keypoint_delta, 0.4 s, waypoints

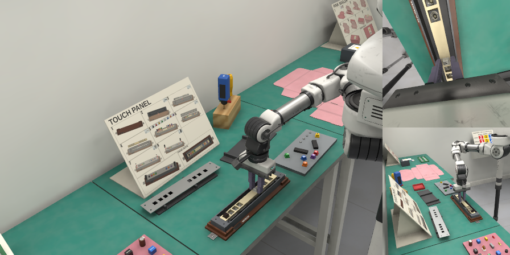R 160 871 1041, -1 100 0, -73 0 68, 21. Base. Camera 919, -3 52 86, 100 6 0

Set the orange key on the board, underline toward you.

R520473515496500504508500503 B500500500
